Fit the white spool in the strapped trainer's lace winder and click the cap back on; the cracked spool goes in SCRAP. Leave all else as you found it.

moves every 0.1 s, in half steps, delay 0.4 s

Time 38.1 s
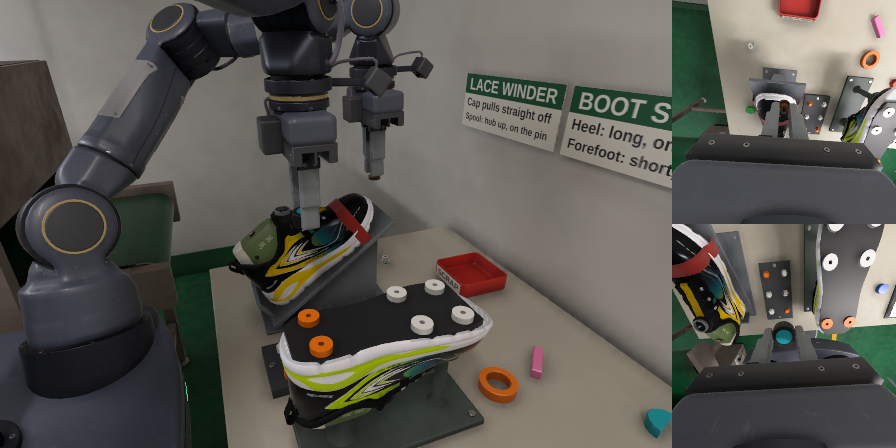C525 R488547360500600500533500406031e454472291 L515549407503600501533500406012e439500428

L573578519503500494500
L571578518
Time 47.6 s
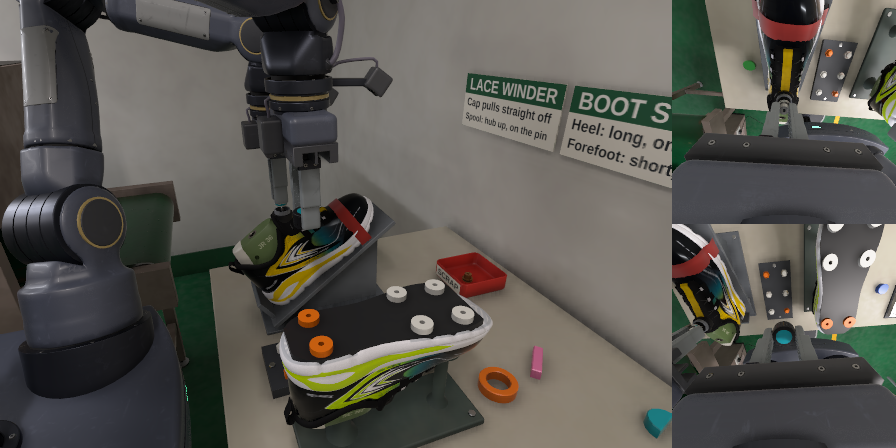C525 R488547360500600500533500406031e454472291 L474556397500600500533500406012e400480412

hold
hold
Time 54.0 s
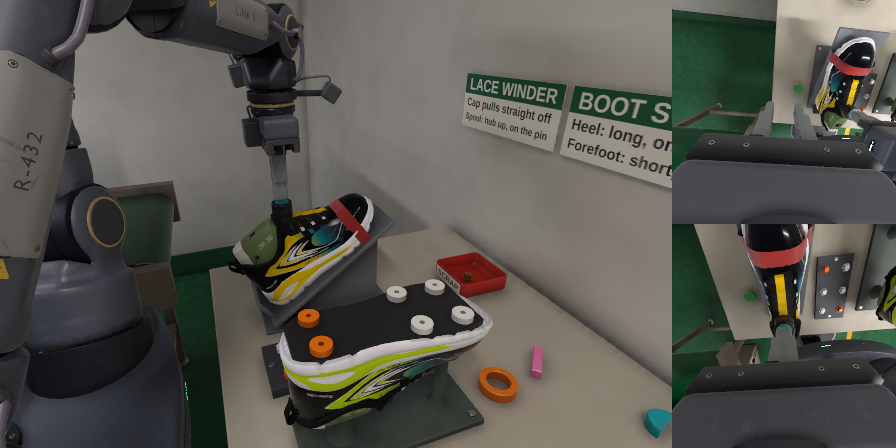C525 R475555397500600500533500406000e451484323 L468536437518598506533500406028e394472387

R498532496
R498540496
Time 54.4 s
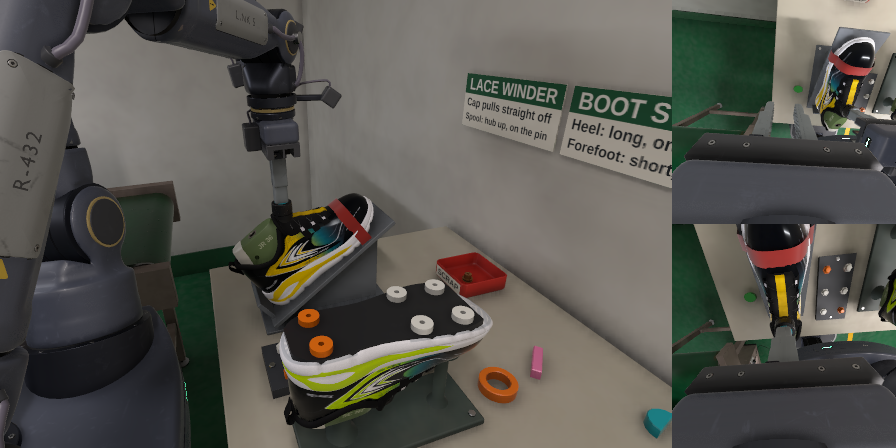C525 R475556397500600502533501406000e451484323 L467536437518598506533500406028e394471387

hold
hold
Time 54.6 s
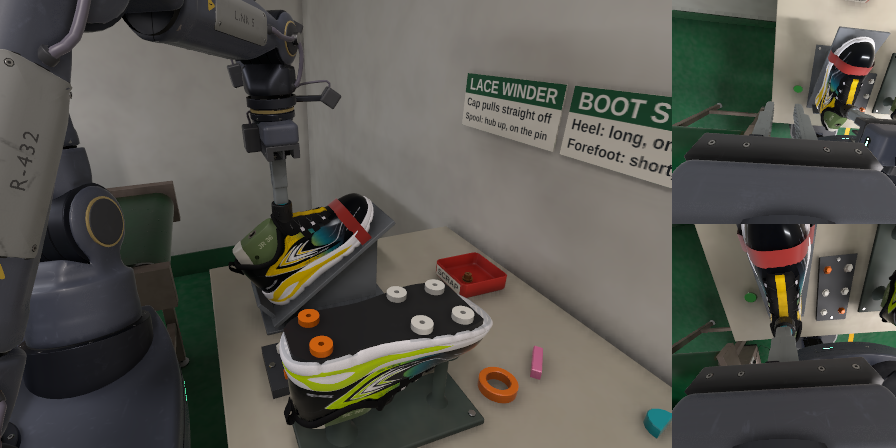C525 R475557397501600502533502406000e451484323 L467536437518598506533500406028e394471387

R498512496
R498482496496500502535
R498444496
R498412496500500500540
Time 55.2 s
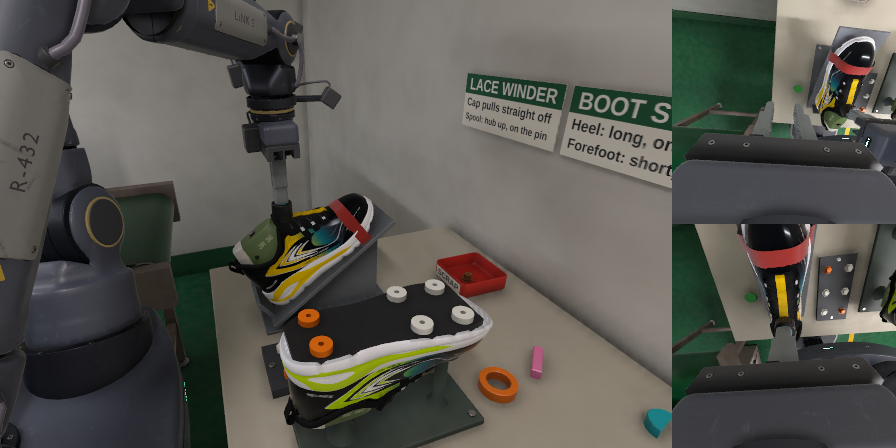C525 R475557397500600501533501406000e451484323 L467537437518598506533500406028e394472387

R499472499500500500528
hold
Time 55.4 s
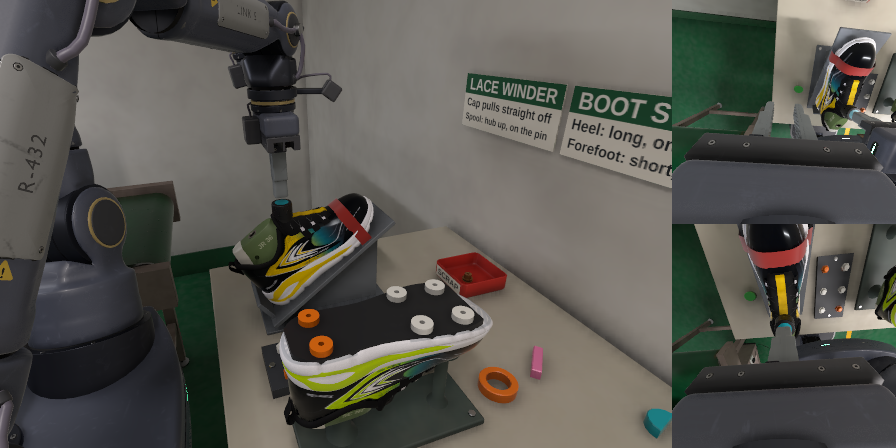C525 R475551398500600500533500406003e451484323 L468537438518598506533500406028e394472387

R500498497
hold
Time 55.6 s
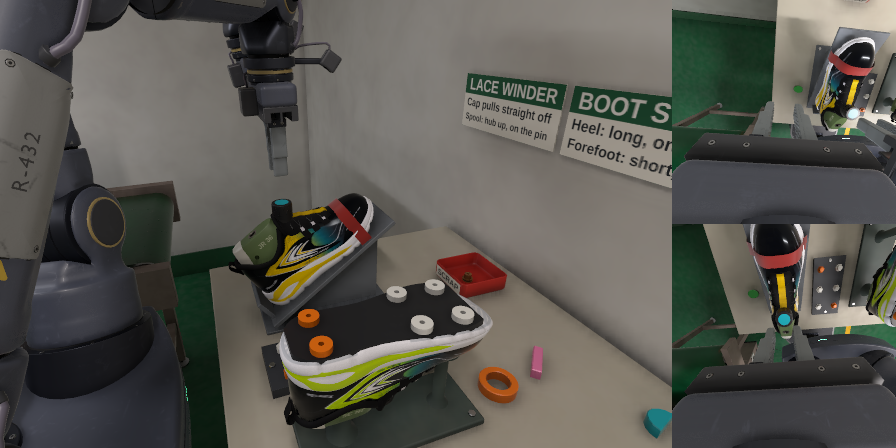C525 R475542397500600500533500406032e451484322 L468536437518598506533500406028e394472387

hold
hold
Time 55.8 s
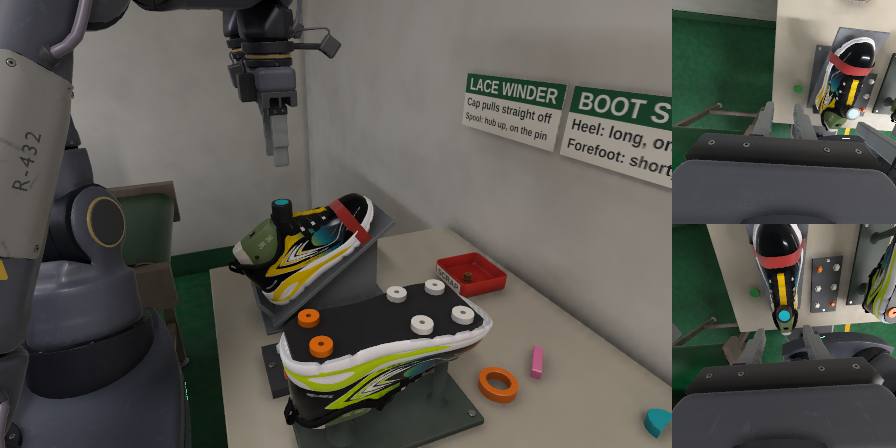C525 R475539397500600500533500406060e451484322 L468536437518598506533500406028e394472387

hold
hold
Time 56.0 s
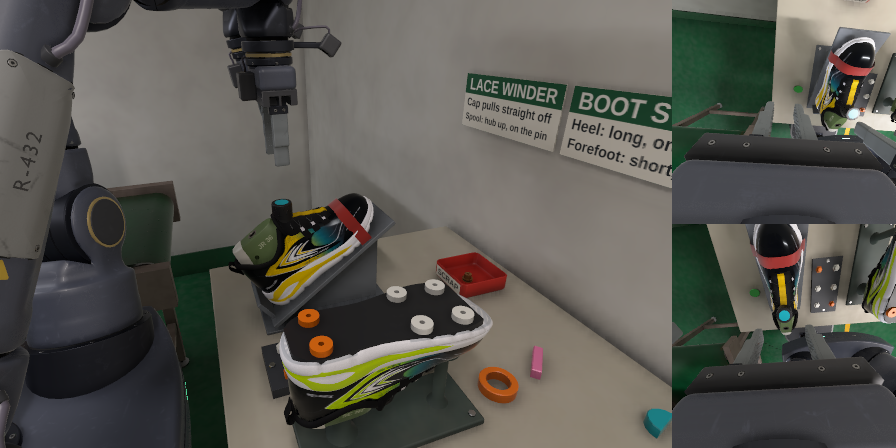C525 R475539397500600500533500406060e452484322 L468536437518598506533500406028e394472387

hold
hold
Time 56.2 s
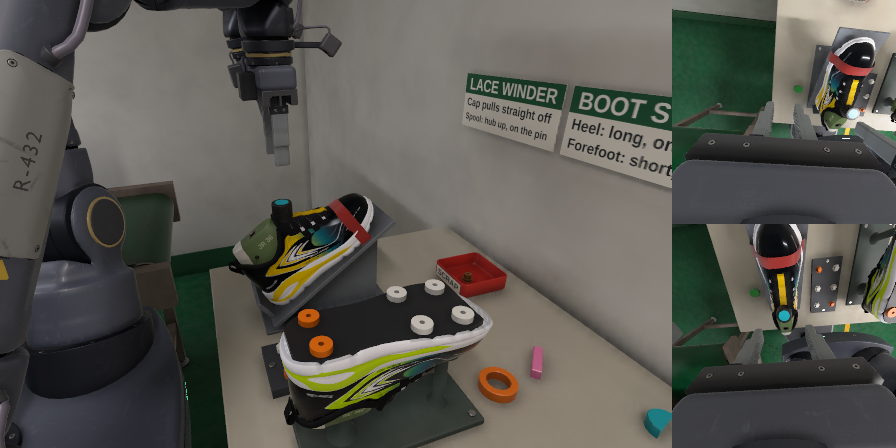C525 R475539397500600500533500406060e452484322 L468536437518598506533500406028e394472387

hold
hold
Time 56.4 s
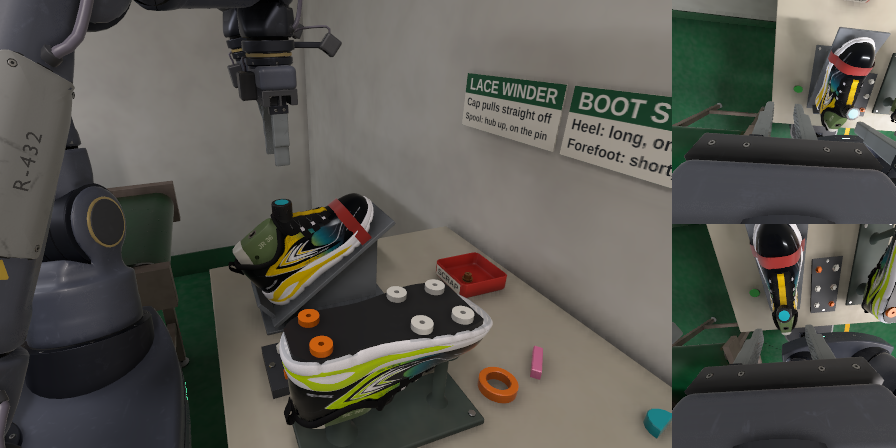C525 R475539397500600500533500406060e452484322 L468536437518598506533500406028e394472387

hold
hold
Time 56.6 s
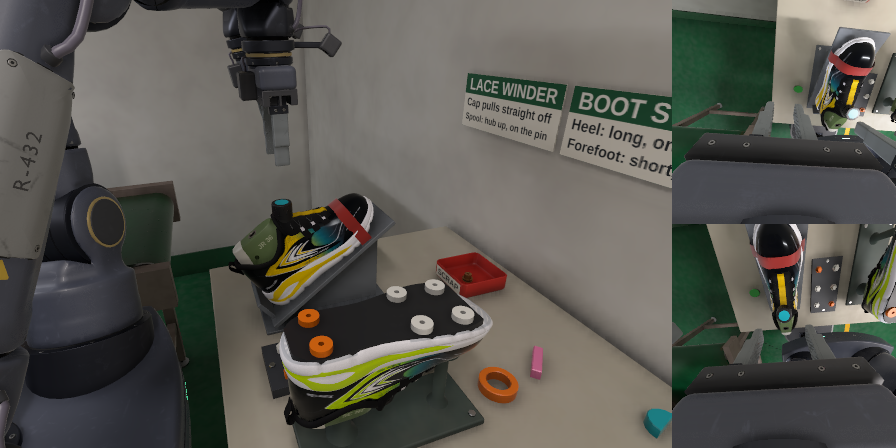C525 R475539397500600500533500406060e452484322 L468536437518598506533500406028e394472387

done
